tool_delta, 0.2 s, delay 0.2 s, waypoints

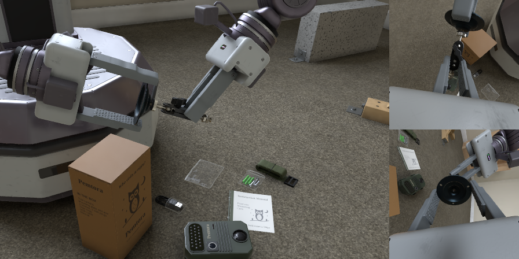R -59 250 454, 94 31 12, 31 -95 3, 69. L 1 276 460, -60 74 -32, -20 25 95, 19. Camera 580, 3 54 84, 100 -5 0

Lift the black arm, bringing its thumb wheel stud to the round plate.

R501500496500500518494 L501499501500501500490
